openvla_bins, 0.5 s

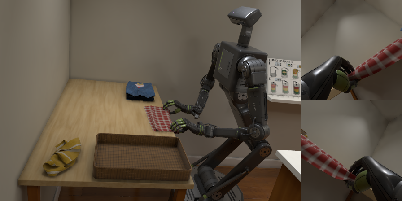R 102 69 1794, -92 40 6, -39 -82 -42, 23, tips 15 28 124, 21 66 126, 4 66 125, -13 64 122, -28 62 109. L 131 168 1562, -92 39 4, 37 84 40, 22, tips 15 -27 124, 21 -65 126, 4 -65 126, -13 -63 122, -28 -60 109. Base. Camera 722, 13 -92 -38

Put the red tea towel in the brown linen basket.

132 122 126 128 128 128 59 128 128 128 128 127 128 128 127 128 128 127 129 128 128 128 134 121 126 128 128 128 53 128 128 128 128 128 128 128 128 128 128 127 128 128 129 128 128 128 128
